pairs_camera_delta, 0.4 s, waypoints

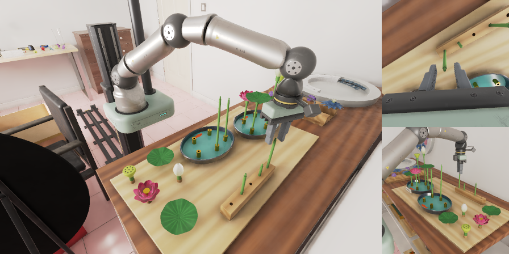R 257 34 571, 2 82 57, -95 19 -24, 34. Camera 532, -3 -82 -56

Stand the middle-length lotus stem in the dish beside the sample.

position x=+1 y=+21 z=+14 rotation rx=+0.0 ry=+0.1 rz=-0.6
